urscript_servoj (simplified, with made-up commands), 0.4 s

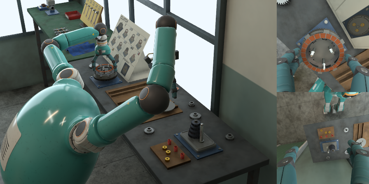R joints 168 73 -87 94 134 -115 -26, 397 -187 361, 0 0 -100, 0 100 0, 126, tips 0 -75 146, 12 74 147, -12 74 147. L joints 137 129 -103 92 -81 95 -43, 351 624 82, 2 -1 -100, 83 -56 2, 112, tips 0 66 146, 12 -66 146, -12 -58 148. Torso joints 327. Base. Camera -108 -1412 1070, 27 83 -49, 94 -33 -4
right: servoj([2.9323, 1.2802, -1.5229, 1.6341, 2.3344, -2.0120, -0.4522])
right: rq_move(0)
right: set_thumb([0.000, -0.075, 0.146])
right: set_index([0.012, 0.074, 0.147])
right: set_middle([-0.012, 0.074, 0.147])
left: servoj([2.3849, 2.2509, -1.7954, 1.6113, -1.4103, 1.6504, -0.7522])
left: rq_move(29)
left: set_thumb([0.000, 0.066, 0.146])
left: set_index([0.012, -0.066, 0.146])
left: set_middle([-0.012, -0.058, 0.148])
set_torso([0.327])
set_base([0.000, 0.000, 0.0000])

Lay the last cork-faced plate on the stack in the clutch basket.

left: rq_move(23)
left: set_thumb([0.000, 0.069, 0.146])
left: set_index([0.012, -0.068, 0.146])
left: set_middle([-0.012, -0.061, 0.148])
